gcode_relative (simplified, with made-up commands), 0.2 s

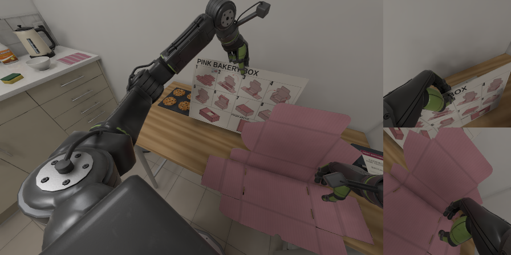R 444 -150 1000, -1 -8 -100, 94 33 -3, 35, tips 15 22 124, 23 72 125, 6 71 125, -10 41 66, -22 39 60. L 624 235 1171, 4 -37 -93, -98 -21 4, 0, tips 15 -39 124, 23 -52 125, 6 -51 124, -10 -43 57, -22 -41 52. Base. Head 39 47. Camera 86 51 1423, 53 43 -73, 63 -77 0

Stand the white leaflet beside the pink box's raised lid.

T1 G91 G1 X-0.1 Y-0.4 Z0.0 A0.0 B0.0 C0.0 S34.2
T2 G91 G1 X5.9 Y-27.8 Z-1.2 A0.0 B0.0 C0.0 S0.2
